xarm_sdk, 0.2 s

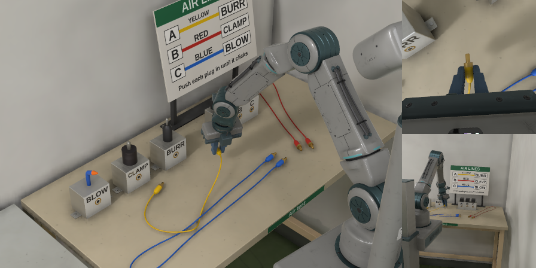R 632 23 921, 29 -10 -95, -30 -95 0, 15. Base. Camera -625 1025 2147, 65 -48 -59, -60 -80 0
arm.set_servo_cartesian([631.5, 22.6, 920.9, 179.8, -18.0, -17.7])
arm.set_gripper_position(114)
base.move(0.0, 0.0, 0.0)

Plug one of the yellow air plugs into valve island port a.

arm.set_servo_cartesian([642.1, -39.8, 915.8, 179.8, -18.0, -7.7])
arm.set_gripper_position(0)
base.move(-0.1, 0.0, 0.0)
